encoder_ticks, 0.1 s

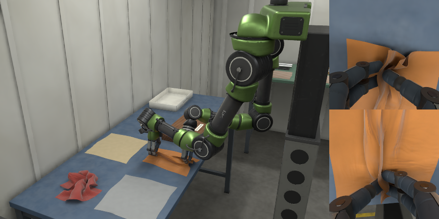R joints -30 -7 112 33 -83 123, 373 12 890, 1 -1 -100, -2 -100 1, 0, tips 0 -6 145, 12 5 146, -12 7 146. L joints -17 17 83 38 -87 109, 549 6 889, 0 1 -100, -2 -100 -1, 0, tips 0 6 141, 12 -10 145, -12 -9 145. Torso joints 698. Base. Camera -72 1237 1690, 38 -84 -38, -91 -41 -1
1712,1967,3322,2428,1103,3445,0,0,-6,145,12,5,146,-12,7,146,1850,2243,2988,2476,1053,3284,0,0,6,141,12,-10,145,-12,-9,145,698,0,0,2048

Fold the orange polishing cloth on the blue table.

1705,1980,3342,2424,1080,3469,0,0,14,133,12,-12,138,-12,-8,139,1857,2248,3013,2477,1025,3296,0,0,-5,136,12,1,140,-12,1,140,698,0,0,2048
